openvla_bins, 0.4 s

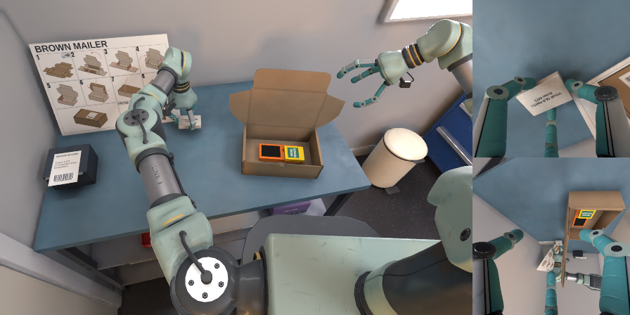R 352 -218 800, -66 29 69, -49 54 -69, 100, tips 0 -58 147, 50 29 147, -50 29 147. L -182 -135 957, -4 59 81, -100 4 -8, 55, tips 0 33 146, 32 -18 146, -31 -18 146. Base. Camera 1544, 4 -59 -81

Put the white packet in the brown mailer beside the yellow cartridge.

128 128 128 128 128 128 180 128 128 128 128 128 128 128 128 128 128 124 122 128 128 128 71 128 128 128 127 127 128 129 128 128 128 128 128
